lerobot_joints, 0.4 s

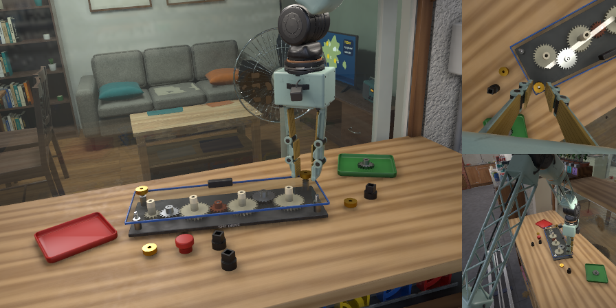R joints -32 38 106 0 36 -103, 665 391 70, 0 0 -100, 71 70 0, 37. Torso joints 125. Base. Camera -227 786 495, 91 -22 -36, -26 -96 -7
{"j1.pos": -31.6, "j2.pos": 37.5, "j3.pos": 106.1, "j4.pos": 0.2, "j5.pos": 36.5, "j6.pos": -103.1, "grip.pos": 21, "t1.pos": 124.8, "forward.pos": 0.0, "left.pos": 0.0, "turn_left.pos": 0.0}

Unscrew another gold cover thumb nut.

{"j1.pos": -31.5, "j2.pos": 37.5, "j3.pos": 106.2, "j4.pos": 0.3, "j5.pos": 36.3, "j6.pos": -64.8, "grip.pos": 21, "t1.pos": 124.8, "forward.pos": -0.1, "left.pos": 0.1, "turn_left.pos": 0.0}
